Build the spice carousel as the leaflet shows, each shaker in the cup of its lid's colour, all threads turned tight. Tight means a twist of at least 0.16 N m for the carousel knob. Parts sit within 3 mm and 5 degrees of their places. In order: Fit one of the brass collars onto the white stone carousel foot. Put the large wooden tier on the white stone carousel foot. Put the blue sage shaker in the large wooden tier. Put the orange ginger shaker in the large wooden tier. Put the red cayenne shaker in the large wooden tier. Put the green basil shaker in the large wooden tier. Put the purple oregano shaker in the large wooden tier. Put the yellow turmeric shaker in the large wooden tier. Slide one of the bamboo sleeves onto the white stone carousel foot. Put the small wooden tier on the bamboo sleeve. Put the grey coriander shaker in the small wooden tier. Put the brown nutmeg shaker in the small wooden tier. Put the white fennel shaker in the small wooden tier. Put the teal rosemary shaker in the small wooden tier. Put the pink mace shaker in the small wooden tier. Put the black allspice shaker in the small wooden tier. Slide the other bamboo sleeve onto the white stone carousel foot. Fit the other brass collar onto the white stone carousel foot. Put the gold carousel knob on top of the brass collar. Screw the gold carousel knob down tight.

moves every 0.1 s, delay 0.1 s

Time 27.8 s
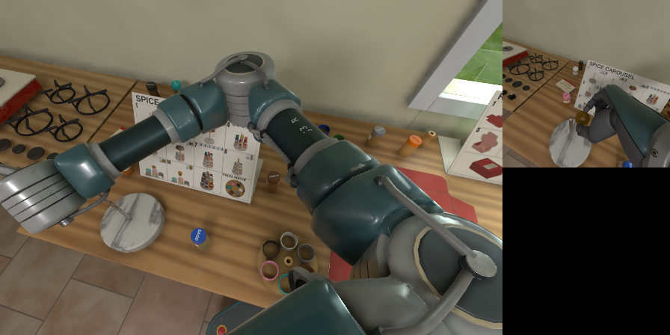C558 R412607313454588508517500599016t516524624i515566626m506544564r490542557l478541552e497564331 E471557

R498501499
R489503502e494494498
R480506504e488487496
R481508504m500500501l500500501e488491495
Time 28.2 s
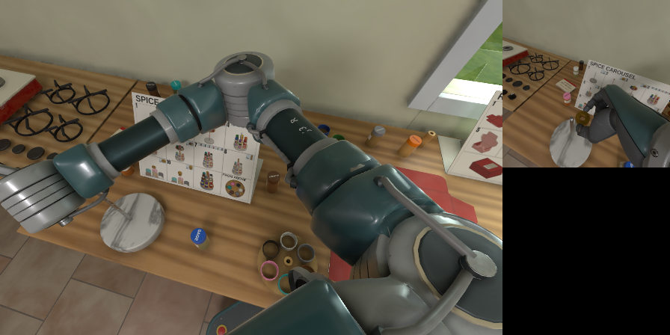C558 R410608313454588508517500599016t516524624i515566626m506544566r490541559l479540553e496563330 E471557

R489509502t500506499i501492498
R496509500t500505499i501494498m500500499r500501499l500501500
R499508499m501500500
R500508499i501495499
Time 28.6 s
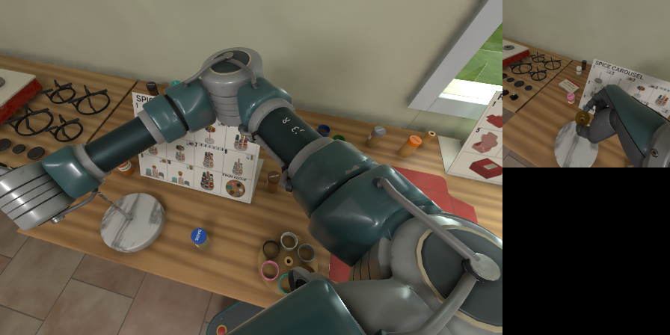C558 R405612315454588508517500599016t516524624i515566625m506544566r490542559l478540554e493562329 E471557

R500509499m500500501r500499501
R500510499l500499501
R500511499
R501513499
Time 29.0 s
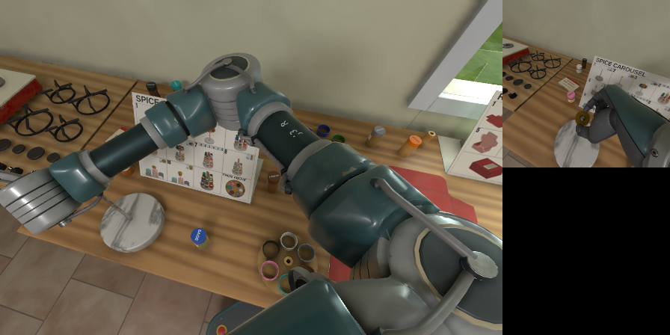C558 R405616315454588508517500599016t516524624i515566625m507544566r490541559l478541554e493564328 E471557

R501518499
R500529499
R500539499
R500545499
